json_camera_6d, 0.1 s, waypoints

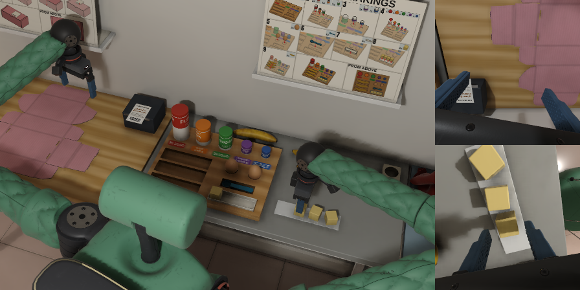R 262 176 1616, -1 68 73, -38 68 -63, 51. L -451 -187 1699, -1 68 73, -85 -39 35, 110. Camera 1359, 1 -68 -73
{"right": {"position": [0.262, 0.176, 1.616], "rotation": [0.927, 0.281, -0.249, -0.375, 0.677, -0.633], "gripper": 0.051}, "left": {"position": [-0.451, -0.187, 1.699], "rotation": [-0.523, 0.619, -0.586, -0.853, -0.386, 0.352], "gripper": 0.110}}

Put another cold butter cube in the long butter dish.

{"right": {"position": [0.262, 0.185, 1.625], "rotation": [0.930, 0.274, -0.245, -0.368, 0.681, -0.633], "gripper": 0.051}, "left": {"position": [-0.452, -0.187, 1.700], "rotation": [-0.522, 0.620, -0.586, -0.853, -0.385, 0.353], "gripper": 0.110}}
